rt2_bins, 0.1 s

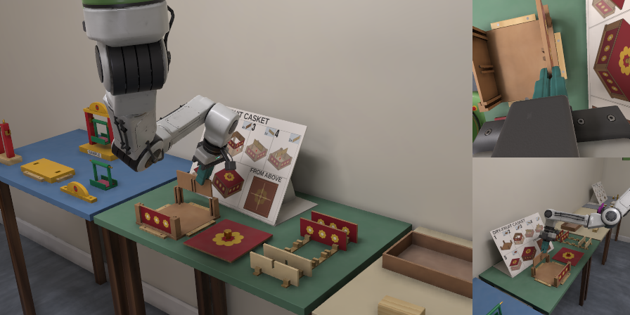R 791 407 117, -3 47 -88, 100 7 0, 5. Base. Camera -265 -908 810, 63 69 -35, 72 -69 -6

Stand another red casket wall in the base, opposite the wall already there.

0 128 128 126 128 128 128 255 128 128 128
